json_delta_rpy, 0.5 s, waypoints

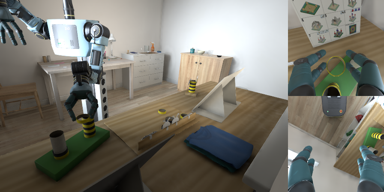R 474 29 425, 0 0 -100, 0 100 0, 112, tips 19 -66 131, 19 66 131, -19 66 131, -19 -66 131. L 557 452 186, 64 46 -62, 58 -81 0, 47, tips 19 31 131, 19 -32 131, -19 -32 131, -19 32 131. Base. Camera 959 823 478, -88 -28 -39, -32 95 3

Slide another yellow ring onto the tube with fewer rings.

{"right": {"position": {"x": -0.6, "y": -0.3, "z": -0.1}, "rotation": {"roll": 0.1, "pitch": 0.0, "yaw": 0.0}}, "left": {"position": {"x": 78.0, "y": -56.1, "z": -4.0}, "rotation": {"roll": 0.0, "pitch": 0.0, "yaw": 0.6}, "thumb": {"thumb_x": 0.0, "thumb_y": -0.5, "thumb_z": 0.0}, "index": {"index_x": 0.0, "index_y": -0.6, "index_z": 0.1}, "middle": {"middle_x": 0.0, "middle_y": 1.0, "middle_z": 1.0}, "ring": {"ring_x": 0.0, "ring_y": -2.0, "ring_z": 0.0}}}
